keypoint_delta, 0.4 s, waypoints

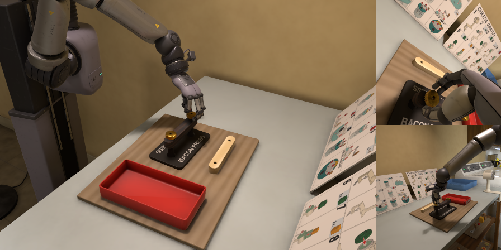R 22 464 779, -1 100 0, 62 0 -79, 34, tips 13 16 104, 20 62 105, 5 63 105, -8 34 55. Base. Camera 559, 1 54 84, 100 -3 0

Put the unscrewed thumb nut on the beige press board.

R501500500554500508450500492t500500500i500500500m500499500r500500500 B500500500
